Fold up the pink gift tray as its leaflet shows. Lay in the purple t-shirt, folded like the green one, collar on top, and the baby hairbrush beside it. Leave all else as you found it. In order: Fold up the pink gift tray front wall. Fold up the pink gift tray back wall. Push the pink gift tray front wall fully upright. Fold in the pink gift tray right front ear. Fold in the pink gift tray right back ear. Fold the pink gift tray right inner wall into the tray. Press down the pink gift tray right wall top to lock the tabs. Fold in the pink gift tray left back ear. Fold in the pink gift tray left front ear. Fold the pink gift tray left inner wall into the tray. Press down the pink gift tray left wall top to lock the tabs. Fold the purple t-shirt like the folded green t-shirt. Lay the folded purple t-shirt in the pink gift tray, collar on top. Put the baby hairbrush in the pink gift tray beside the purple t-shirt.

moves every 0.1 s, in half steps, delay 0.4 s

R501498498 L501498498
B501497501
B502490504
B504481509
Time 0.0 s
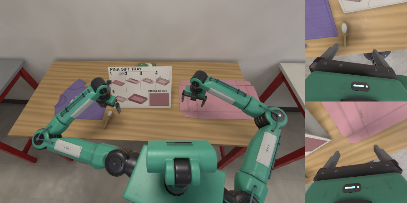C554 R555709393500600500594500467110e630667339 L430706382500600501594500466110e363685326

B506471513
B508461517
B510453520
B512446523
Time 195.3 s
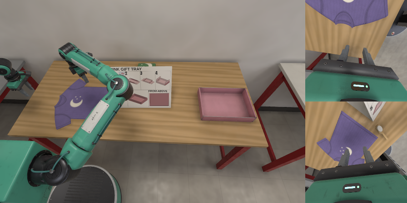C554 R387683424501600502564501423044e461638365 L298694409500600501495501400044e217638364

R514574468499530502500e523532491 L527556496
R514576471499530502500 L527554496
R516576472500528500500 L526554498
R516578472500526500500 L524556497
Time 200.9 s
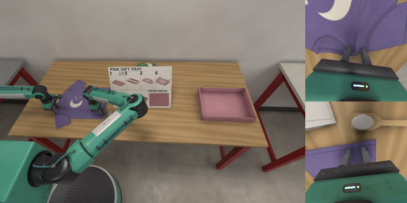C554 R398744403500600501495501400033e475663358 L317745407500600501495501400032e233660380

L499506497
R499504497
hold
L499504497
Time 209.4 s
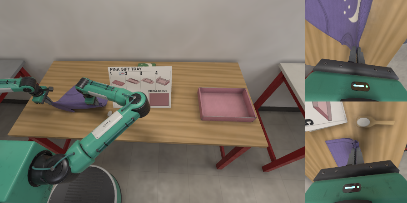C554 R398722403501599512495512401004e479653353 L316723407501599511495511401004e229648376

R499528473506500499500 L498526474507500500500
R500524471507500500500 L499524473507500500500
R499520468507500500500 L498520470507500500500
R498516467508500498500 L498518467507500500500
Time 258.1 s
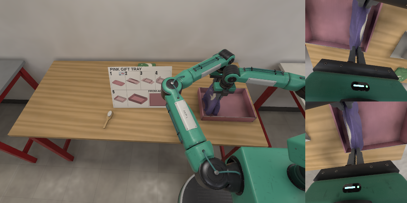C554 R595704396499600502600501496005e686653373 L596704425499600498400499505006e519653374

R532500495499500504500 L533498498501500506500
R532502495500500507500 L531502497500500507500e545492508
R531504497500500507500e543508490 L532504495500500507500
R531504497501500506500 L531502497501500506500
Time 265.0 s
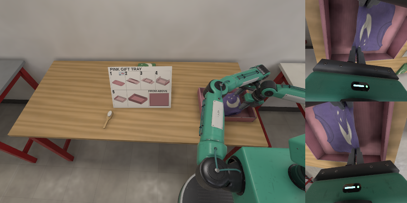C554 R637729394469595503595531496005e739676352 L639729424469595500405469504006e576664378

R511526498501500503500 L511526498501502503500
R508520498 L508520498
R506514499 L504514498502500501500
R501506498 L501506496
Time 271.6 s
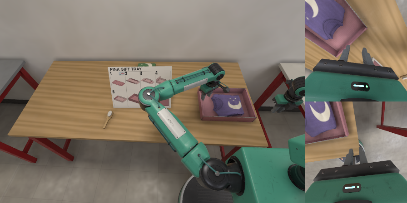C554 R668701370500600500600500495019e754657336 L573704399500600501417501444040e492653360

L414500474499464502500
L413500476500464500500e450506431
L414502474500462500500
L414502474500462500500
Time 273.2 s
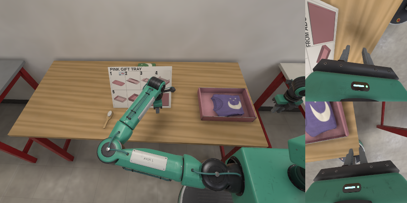C554 R668701370500600500600500495019e754657337 L498707381500600500513499401040e454664302

L408508497499462502500
L407508496501462503500
L406510498502462501500
L407512499502464501500
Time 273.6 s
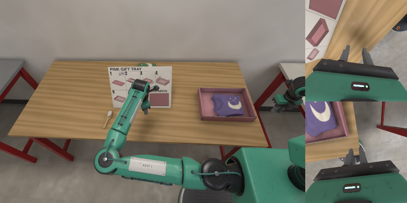C554 R668701370500600500600500495019e754657337 L479709380501600500540500408040e452665293

L407514499500464500500
L409514500499462502500
L411516501501462503500
L413518500502464501500
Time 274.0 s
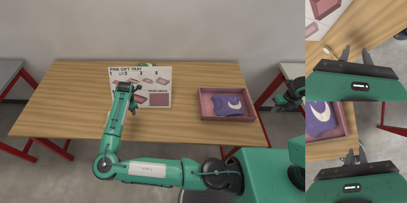C554 R668701370500600500600500495019e754657337 L458711380501600500564499423040e452666288

L416520500502464501500
L418524501500462500500
L420534505499464502500
L426544506501468503500
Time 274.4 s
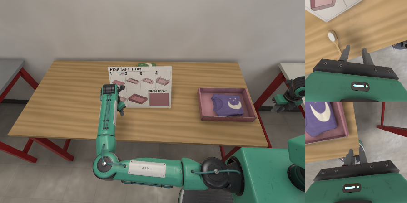C554 R668701370500600500600500495019e754657337 L438715380500600500582500443040e452666288

L443544506501476503500
Re497500501 L461536501502484501500e504496527
L481518500
hold
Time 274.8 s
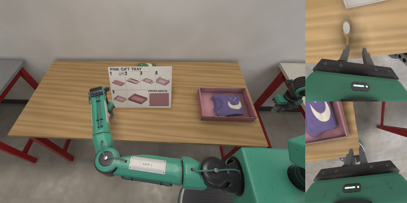C554 R668701370500600500600500495019e754657337 L421722381501600499594499467040e452667293

L503498499
hold
hold
hold
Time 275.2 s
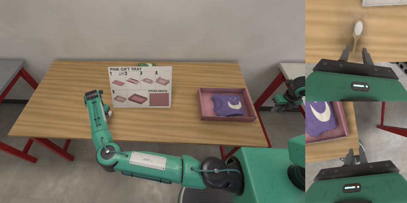C554 R668701370500600500600500495019e754656337 L413729381500600500597500476040e453666297

hold
hold
L504496498
L507496497
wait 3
L499514497
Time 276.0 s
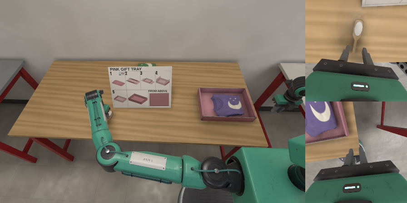C554 R668701370500600500600500495019e754657337 L413729382500600500597500476040e453666297

L499530494
L498538492
L497540493
L497538493
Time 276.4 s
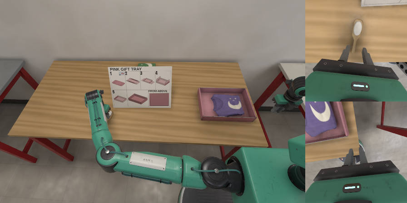C554 R668701370500600500600500495019e754657337 L414729382500600500597500476040e453666297

L499536494
L501520496
hold
L502496497
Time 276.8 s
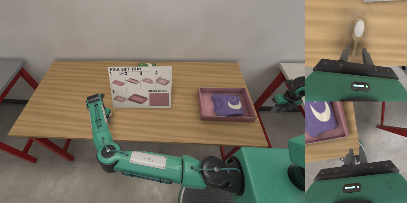C554 R668701370500600500600500495019e754657337 L413738381500600500597500476040e453667298

hold
L501498498
L501502498
L501506498
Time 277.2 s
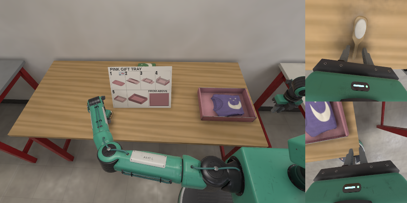C554 R668701370500600500600500495019e754657337 L413742380500600500597500476040e453668298

L502508497
L503508499
hold
L501498498
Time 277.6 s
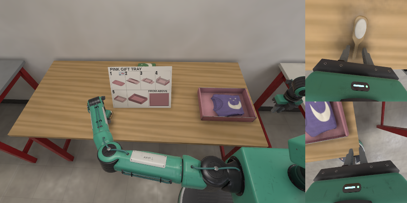C554 R668701370500600500600500495019e754657337 L412743380500600500597500476040e453668298

hold
hold
L503496499500502500496
hold
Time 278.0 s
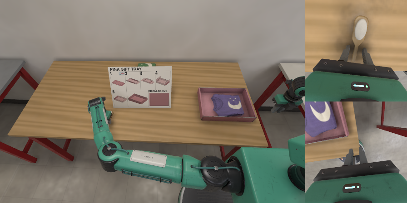C554 R668701370500600500600500495019e754657337 L413744380500600500597500476040e453668299

L501498498500500500496
hold
L502498497500500500496
hold
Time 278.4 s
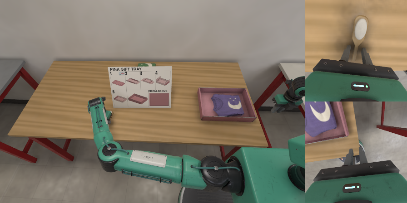C554 R668701370500600500600500495019e754657337 L413744380500600500597500475036e453668299

L503496499500500500496
hold
L501496498500500500496
L501496498500500500505
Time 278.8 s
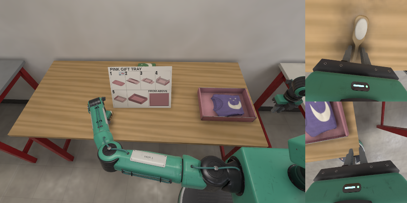C554 R668701370500600500600500495019e754657337 L413745380500600500597500476028e453668299

hold
hold
hold
hold
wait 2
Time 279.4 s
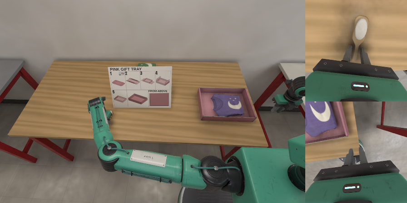C554 R668701370500600500600500495019e754657337 L413744380500600500597499476027e453668299

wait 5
L502482497
L505468496
L505462496
L504464498
L502476497
hold
hold
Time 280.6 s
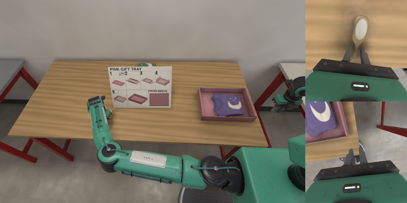C554 R668701370500600500600500495019e754657337 L413741380500600500597499476027e453668298

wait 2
L518486498
L534476496
L551464495501498503500
L565456495
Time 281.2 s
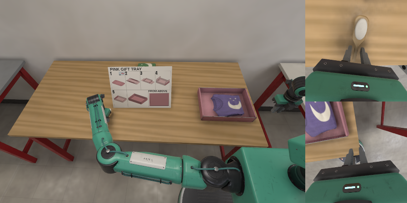C554 R668701370500600500600500495019e754657337 L413737380500600500597499476027e453667297

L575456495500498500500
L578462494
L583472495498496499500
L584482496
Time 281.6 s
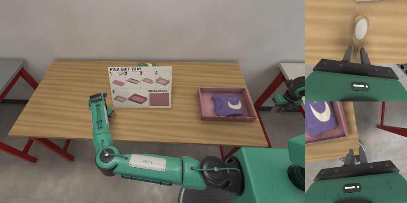C554 R668701370500600500600500495019e754657337 L419733380500600500597500476027e452667293

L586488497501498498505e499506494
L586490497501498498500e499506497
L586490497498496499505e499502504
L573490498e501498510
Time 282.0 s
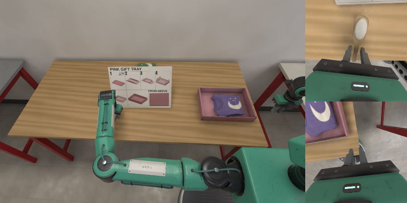C554 R668701370500600500600500495019e754657337 L436726379499600500598501478028e452666287

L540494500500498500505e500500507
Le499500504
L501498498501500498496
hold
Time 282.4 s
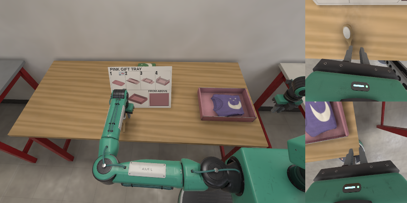C554 R668701370500600500600500495019e754657337 L454724379500600500598500480019e451667286

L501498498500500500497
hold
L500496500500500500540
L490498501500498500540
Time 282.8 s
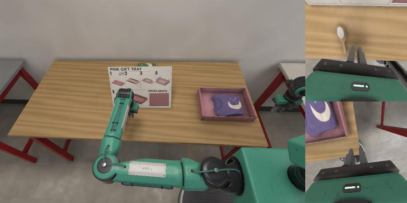C554 R668701370500600500600500495019e754657337 L459723379500600500598500481010e451667286

L481498504500494500540
L468502508500490500526
L461506512502486501500
L458512513502484501500
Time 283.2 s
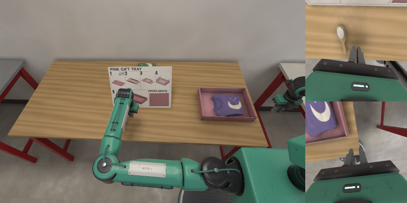C554 R668701370500600500600500495019e754657337 L459723379500600500598500481006e452667287

L461516512500484500500
L468524512500486500500
L477534513502488501500
L487540508501490503500
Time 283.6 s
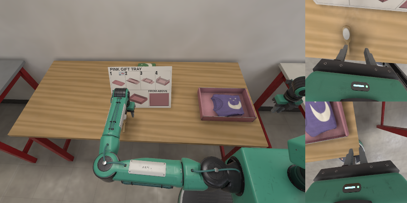C554 R668701370500600500600500495019e754657337 L452724381500600500599500488054e452667288

L493542503
L497544501500498500500
L500542500
L501534498
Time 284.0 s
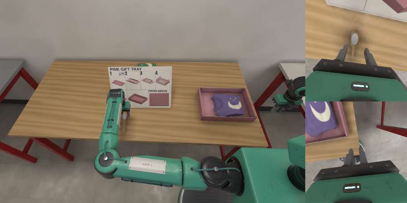C554 R668701370500600500600500495019e754657337 L445730384500600500600500498054e452667292

L502522497
L502508497
hold
hold
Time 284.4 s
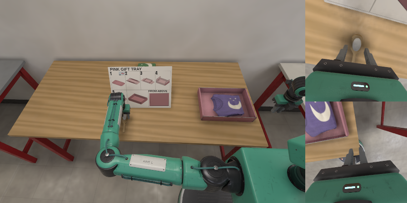C554 R668701370500600500600500495019e754657337 L443739385500600500600500501054e452668294

L501498498
L501502498
L501508498
L501510498
L501508498
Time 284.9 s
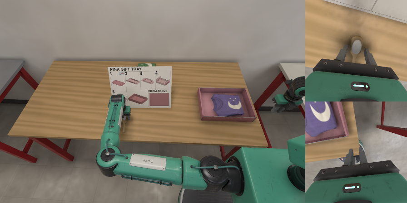C554 R668701370500600500600500495019e754657337 L444743385500600500600500501054e452668294

hold
hold
hold
hold
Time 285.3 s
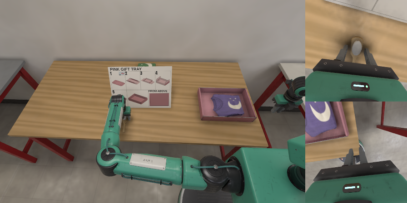C554 R668701370500600500600500495019e754657337 L443745385500600500600500501054e452669295

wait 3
L502496497500500500493
hold
L503494499
L503494499500498500493
hold
L501498498502500501493
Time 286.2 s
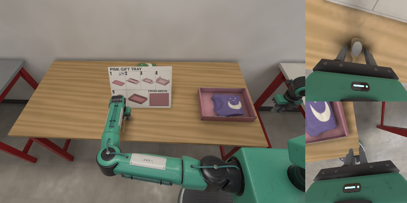C554 R668701370500600500600500495019e754657337 L444745385500600500600500501052e452669295

hold
L501498498500500500493
hold
L501498498
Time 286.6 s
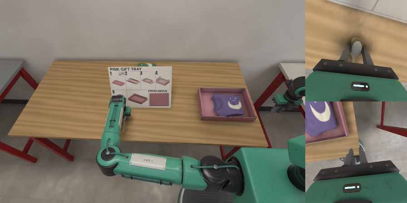C554 R668701370500600500600500495019e754657337 L444745385500600500600500502040e452669295

hold
hold
hold
hold
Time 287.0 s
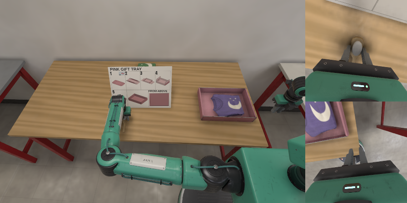C554 R668701370500600500600500495019e754657337 L444745385500600500600500502035e452669295

hold
L499498497
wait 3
L504492498
L504486498
L508476498
L512470496
L518468498
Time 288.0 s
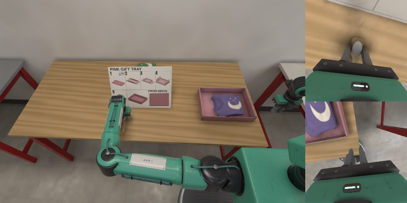C554 R668701370500600500600500495019e754657337 L443745385500600500600500502035e452669295

L523472498
L527478496500502500500
L528482497
L531486497
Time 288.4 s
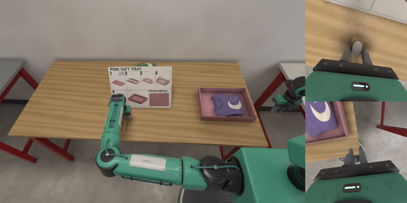C554 R668701370500600500600500495019e754657337 L445741385500600500600500502035e452668294

L531490497
L527494496
L518496498
L511496498
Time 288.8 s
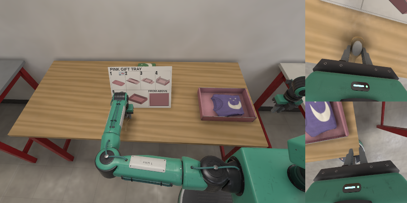C554 R668701370500600500600500495019e754657337 L450737385500600500600500501035e452668292

hold
hold
hold
L514498497
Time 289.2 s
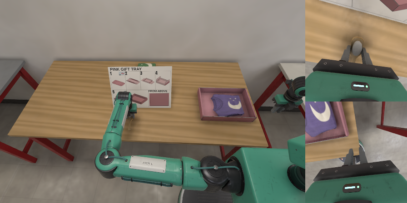C554 R668701370500600500600500495019e754657337 L455736384500600500600500501035e452668292

L531498497
L547496498
L557496497500502500500
L563496496
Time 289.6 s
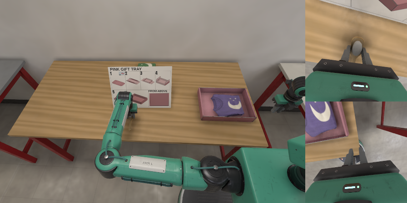C554 R668701370500600500600500495019e754657337 L456736384500600500600500501035e452668292

L565496495
L567494496
L566494498
L564494497
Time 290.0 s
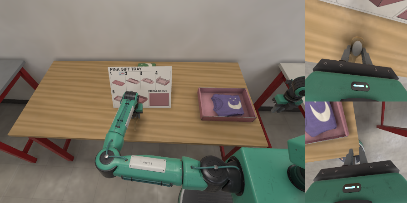C554 R668701370500600500600500495019e754657337 L466736384500600500600500500035e452668293

L564496497500502500500
L564496497
L565494500
L563494499
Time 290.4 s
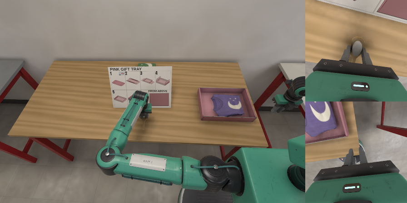C554 R668701370500600500600500495019e754657337 L480735384500600500600500500035e452668295

L565494500
L565494500e508498539
L564492501500502500500
L564490504
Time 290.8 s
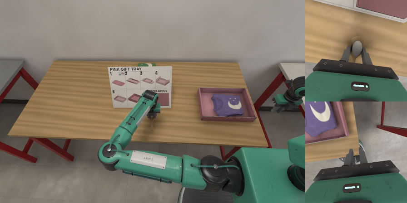C554 R668701370500600500600500495019e754657337 L493734384500600500600500500035e453669300

L564492504
L562490507
L563488510
L562486512
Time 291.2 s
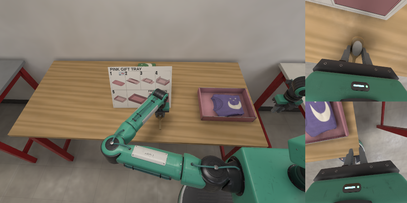C554 R668701370500600500600500495019e754657337 L507733384500600500600500499035e455669307

L562486515500502500500e523496556
L561486516
L560484518
L560486518
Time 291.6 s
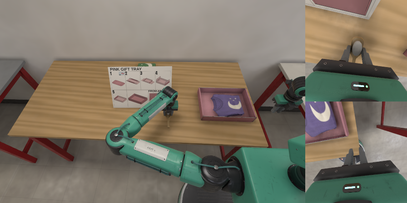C554 R668701370500600500600500495019e754657337 L520732387500600500600500499035e458670316

L560486518
L559488520
L558488521
L557488523500502500500
